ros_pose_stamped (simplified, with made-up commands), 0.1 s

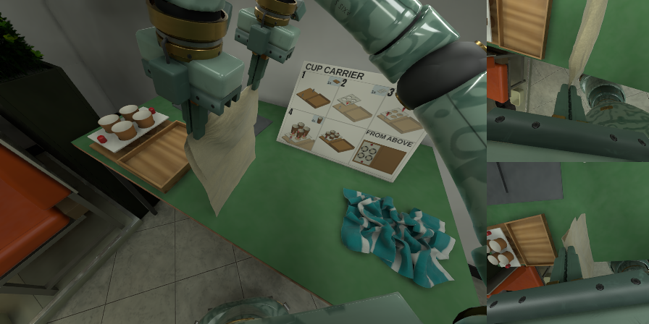R 570 -95 318, 15 19 -97, -60 -76 -24, 2. L 405 33 319, 14 18 -97, -60 -77 -22, 2. Base. Head -9 49. Camera 180 -11 484, 65 -10 -75, -15 -99 0
right_pose: {position: {x: 0.5698, y: -0.0949, z: 0.3177}, orientation: {x: -0.937, y: 0.327, z: -0.039, w: 0.114}}
right_gripper: {position: 0.0020}
left_pose: {position: {x: 0.4054, y: 0.0332, z: 0.3192}, orientation: {x: -0.940, y: 0.322, z: -0.036, w: 0.107}}
left_gripper: {position: 0.0020}
base: {forward: 0.0000, left: 0.0000, turn_left: 0.000}
head: {pan: -0.150, tilt: 0.849}

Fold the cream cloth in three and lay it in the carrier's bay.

right_pose: {position: {x: 0.5731, y: -0.0914, z: 0.3271}, orientation: {x: -0.937, y: 0.327, z: -0.039, w: 0.119}}
right_gripper: {position: 0.0024}
left_pose: {position: {x: 0.4086, y: 0.0367, z: 0.3287}, orientation: {x: -0.940, y: 0.321, z: -0.040, w: 0.111}}
left_gripper: {position: 0.0000}
